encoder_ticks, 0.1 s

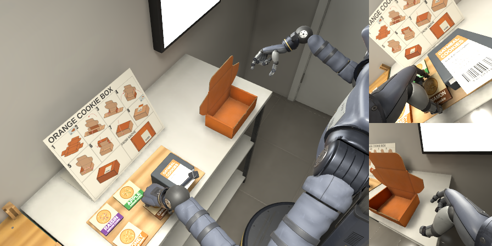R joints -4 37 20 102 78 -73 5, 467 -347 973, -1 65 -76, 100 1 0, 47, tips 15 4 124, 15 89 125, 6 44 74, -10 40 66, -21 39 60. L joints 10 55 -21 99 46 -52 16, 519 376 886, 0 0 -100, -99 13 0, 55, tips 15 1 125, 15 -95 127, 6 -44 63, -10 -41 57, -22 -41 51. Torso joints 792. Base. Camera 156 757 1962, 35 -53 -78, -85 -53 -2
2000,2467,2280,3211,2933,1222,2100,47,15,4,124,15,89,125,6,44,74,-10,40,66,-21,39,60,2159,2678,1810,3178,2571,1457,2225,55,15,1,125,15,-95,127,6,-44,63,-10,-41,57,-22,-41,51,792,0,0,2048

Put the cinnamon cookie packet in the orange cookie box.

2000,2468,2280,3211,2934,1221,2100,47,15,4,124,15,90,125,6,44,73,-10,40,66,-21,39,60,2188,2723,1835,3238,2614,1388,2247,40,15,-5,126,15,-89,128,6,-45,63,-11,-42,56,-21,-41,51,792,0,0,2048
